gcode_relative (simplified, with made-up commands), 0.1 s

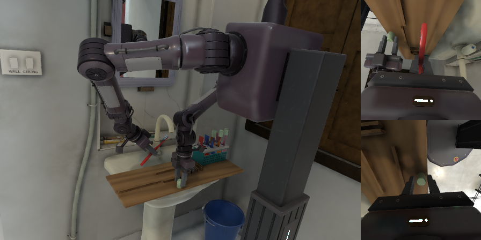R 276 103 38, 0 0 -100, -100 2 0, 34. L 404 174 137, -2 -71 -71, 100 -3 0, 11. Base. Camera -432 693 623, 75 -58 -31, -58 -81 11

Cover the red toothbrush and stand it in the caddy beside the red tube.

T1 G91 G1 X0.0 Y0.0 Z0.0 A0.0 B0.0 C0.0 S0.4
T2 G91 G1 X0.0 Y0.0 Z0.0 A0.0 B0.0 C0.0 S0.0
